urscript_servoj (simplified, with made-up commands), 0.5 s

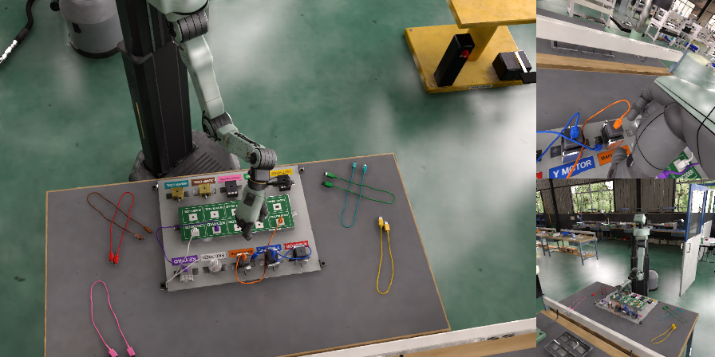R joints 15 24 104 -31 -95 56, 656 -249 973, 24 -3 -97, 19 -98 8, 33, tips 21 21 133, 20 94 140, 8 52 89, -13 48 80. Torso joints 644. Base. Camera 1108 -893 2754, -27 40 -87, 74 67 8
servoj([0.2570, 0.4223, 1.8088, -0.5421, -1.6592, 0.9826])
rq_move(181)
set_thumb([0.021, 0.021, 0.133])
set_index([0.020, 0.094, 0.140])
set_middle([0.008, 0.052, 0.089])
set_ring([-0.013, 0.048, 0.080])
set_torso([0.644])
set_base([0.000, 0.000, 0.0000])

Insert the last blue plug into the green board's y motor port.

servoj([0.2789, 0.5179, 1.4772, -0.4550, -1.5189, 0.7329])
rq_move(227)
set_thumb([0.022, 0.033, 0.129])
set_index([0.023, 0.076, 0.131])
set_middle([0.008, 0.053, 0.089])
set_ring([-0.014, 0.048, 0.079])
set_base([0.000, 0.000, -0.0002])
